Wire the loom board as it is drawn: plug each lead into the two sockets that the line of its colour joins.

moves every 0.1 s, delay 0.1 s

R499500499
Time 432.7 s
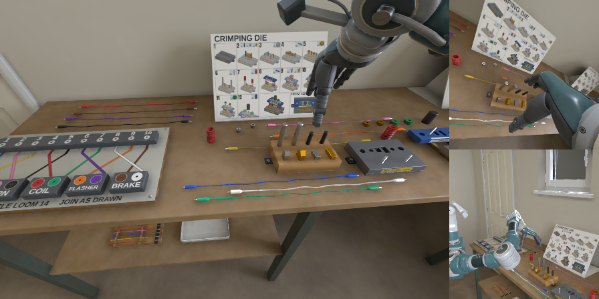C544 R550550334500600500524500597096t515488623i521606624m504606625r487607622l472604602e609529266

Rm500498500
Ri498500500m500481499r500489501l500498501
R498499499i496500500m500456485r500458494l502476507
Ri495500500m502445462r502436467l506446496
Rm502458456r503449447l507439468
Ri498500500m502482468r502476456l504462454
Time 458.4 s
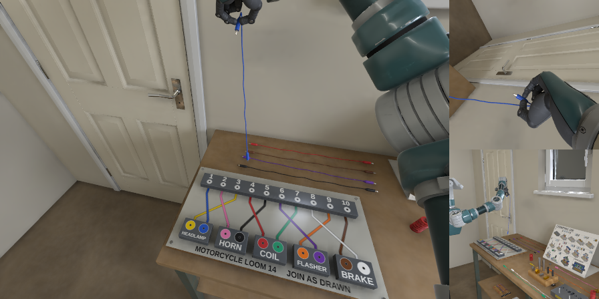C544 R512526384515578561403500524000t518535607i519554609m506545563r490544556l478541551e568530295

R486518513504494499500e492510505
R497527505504495500500
R516533492503497500500
R532533480
R543525471
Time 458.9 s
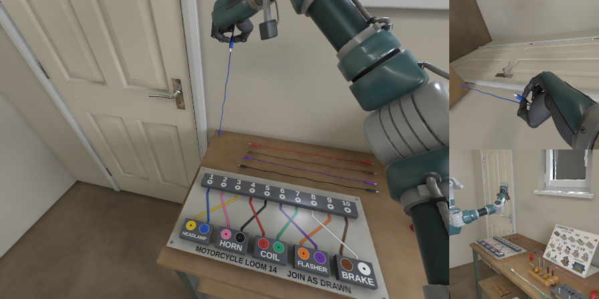C544 R511538387511574566401500516000t518535606i519554609m506545563r490544556l478541551e569538296

R545517467t502508496i501493495
R545513467t502509496i502492495e548517475
R545514467t502511495i502491494
R545516468500498500500t502512494i502490493
R544521469500497499500t502512493i499488492
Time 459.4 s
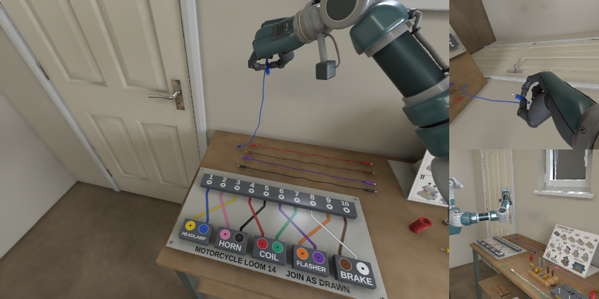C544 R534548371510574567401500516000t518535607i524554608m506545563r490544556l478541551e594550285

R542526471502496499500
R540530472503494499500i503489492
R539534473503493499500
R538535474503493500500
R536537475503494500500t501511494i502490493
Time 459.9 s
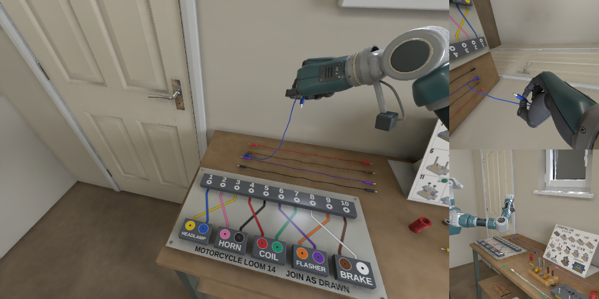C544 R555563357504570571400500506000t518535606i519554608m506545563r490544556l478541551e612564266

R534540477504494500500t501510495i502491494e521520453
R529545480504493499500t501506497i501494496
R523550484504493500500
R512553489504493500500
R501554492504493500500i501494497
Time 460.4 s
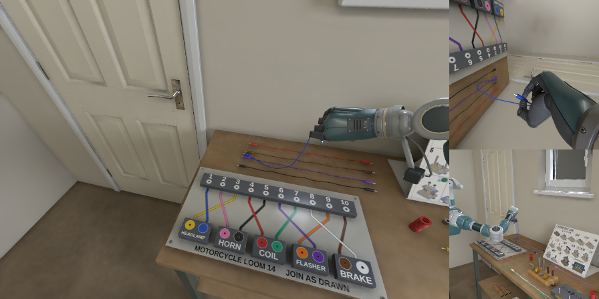C544 R570585347495565576400499494000t518535606i519554608m506545563r490544556l478541551e622575244

R480544496504492500500
R461530498504492500500e493517504
R446516500504492500500
R442509501504493500500
R441505502504493501500
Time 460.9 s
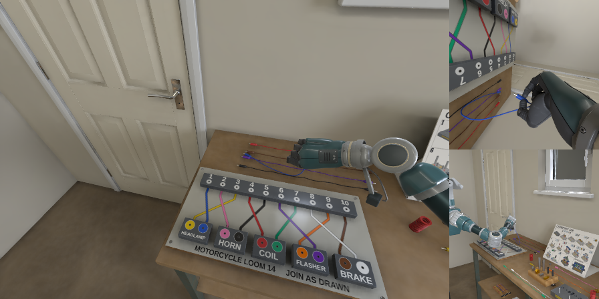C544 R554602346484559579402500480000t518535606i519554608m506545563r490544556l478541551e619585242

R442504501504494501500
R442504501504494501500
R442504501503493501500e480511527
R442504502503493501500e477510529
R442504502504493501500e475511528
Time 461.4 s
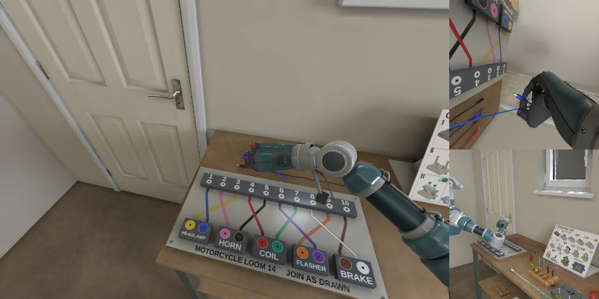C544 R525604347474554580405500469000t518535606i519554608m506545563r490544556l478541551e610592255

R441505502504493501500
R442505502504494501500
R444508502503494502500
R449513501503494502500
R466521500502496501500
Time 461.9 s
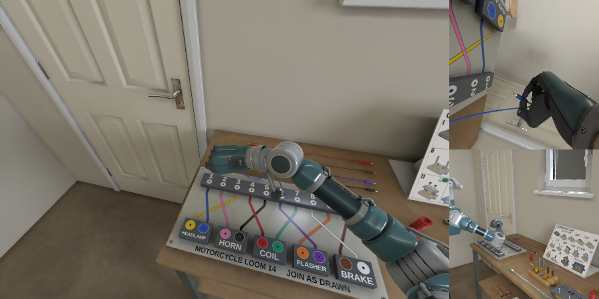C544 R496607349463548580409500458000t518535606i519554608m506545563r490544556l478541551e595598269

R484528499
R497524499
R500516499
R499510500
R499508499
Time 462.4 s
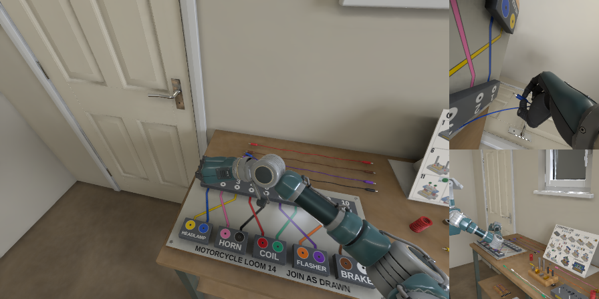C544 R489618349461547579410500456000t518535606i519554608m506545563r490544556l478541551e589604270

hold
R499501499
hold
hold
hold
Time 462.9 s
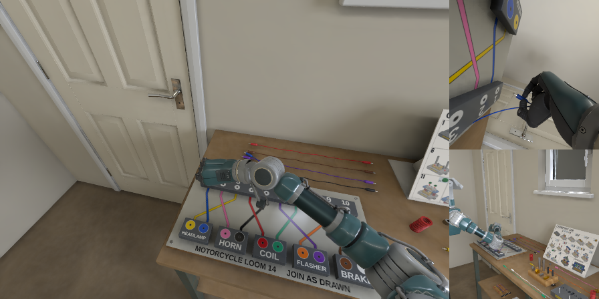C544 R489619349461547579410500456000t518535606i519554608m506545563r490544556l478541551e588605269

hold
hold
hold
hold
hold
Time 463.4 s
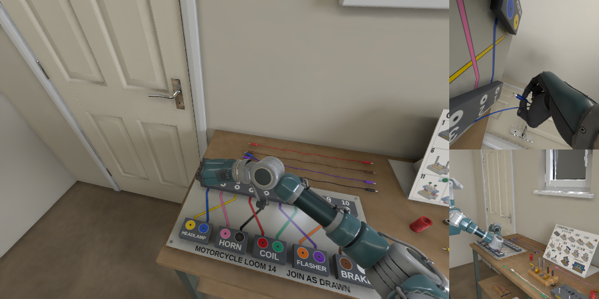C544 R489619349461547579410500456000t518535606i519554608m506545563r490544556l478541551e588605269

hold
hold
hold
hold
hold
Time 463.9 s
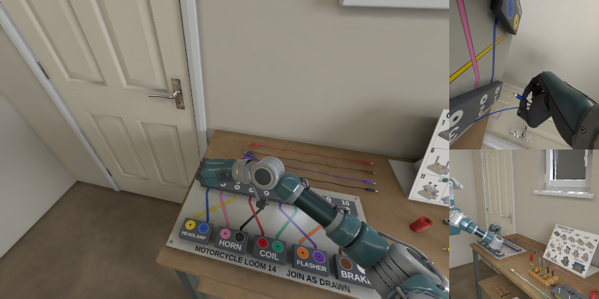C544 R489619349461547579410500456000t518535606i519554608m506545563r490544556l478541551e588605269

hold
hold
hold
hold
Rt500506497i501494496
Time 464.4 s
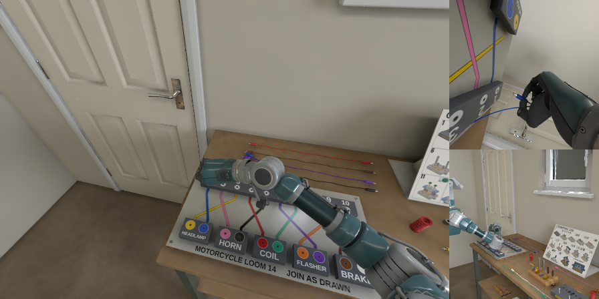C544 R489619349461547579410500456000t518535606i519554608m506545563r490544556l478541551e588605269

hold
hold
hold
hold
hold
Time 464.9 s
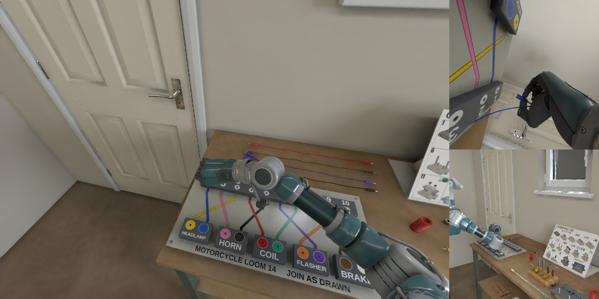C544 R489619349461547579410500456000t518535606i519554608m506545563r490544556l478541551e588605269

hold
hold
hold
hold
hold
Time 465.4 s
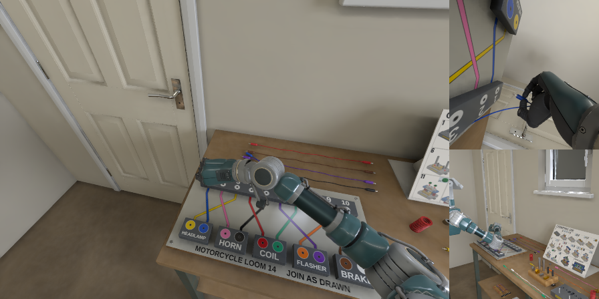C544 R489619349461547579410500456000t518535606i519554608m506545563r490544556l478541551e588605269

hold
hold
R499507502499500501500
R499515504498500502500
R499519506498500502500
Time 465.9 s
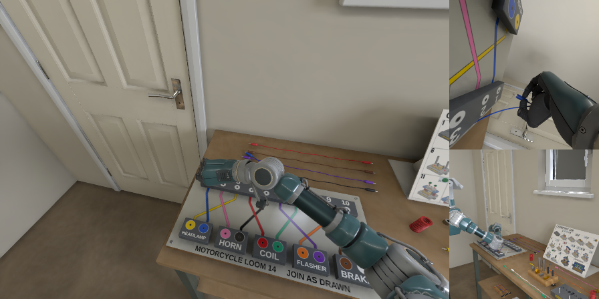C544 R489621350461548579410499456000t518535606i519554608m506545563r490544556l478541551e588605269

R499518505498500502500
R499514503
R499510500
R499506498500500500500
R499505497
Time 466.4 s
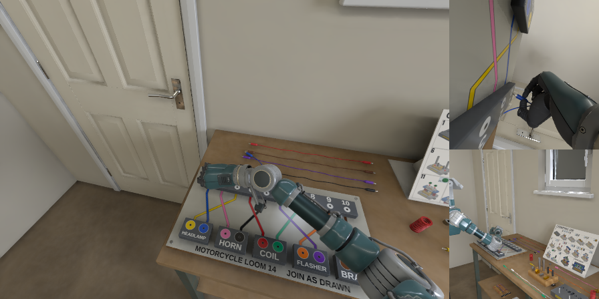C544 R489629351460548578410495456000t518535606i519554608m506545563r490544556l478541551e585609268

R499503496
R499501495
R499500493
R500500492
Ri502493496
